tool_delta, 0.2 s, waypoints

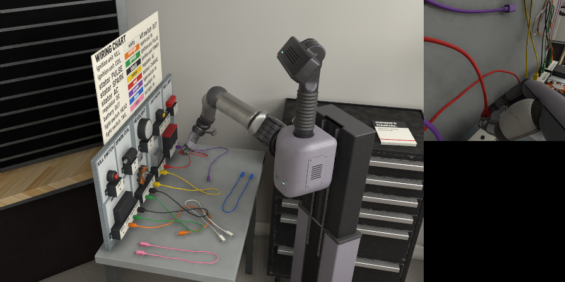R -139 1062 1782, -63 71 30, -13 29 -95, 2, tips 13 29 104, 13 48 105, 5 38 52, -8 36 47. Base. Camera 1122, 0 49 87, 100 1 0

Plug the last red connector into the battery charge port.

R498500506501500500498t501512496i502487494m500500500r500500500 B500500500
